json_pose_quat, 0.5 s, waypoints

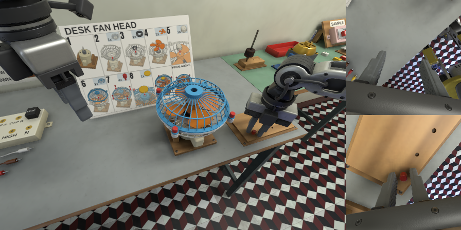R 420 -245 30, 0 0 -100, -41 -91 0, 23. L 313 190 227, 0 0 -100, -63 -78 0, 58. Base. Head 2 47. Camera 120 3 414, 68 3 -73, 4 -100 0
{"right": {"position": [0.420, -0.245, 0.030], "rotation": [0.001, -0.978, 0.209, -0.001], "gripper": 0.023}, "left": {"position": [0.313, 0.190, 0.227], "rotation": [0.000, -0.942, 0.335, 0.001], "gripper": 0.058}, "base": [0.000, 0.000, 0.000], "head": [0.042, 0.821]}

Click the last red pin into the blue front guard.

{"right": {"position": [0.421, -0.244, 0.046], "rotation": [0.001, -0.978, 0.209, 0.000], "gripper": 0.000}, "left": {"rotation": [0.001, -0.942, 0.335, 0.001]}, "head": [0.039, 0.821]}
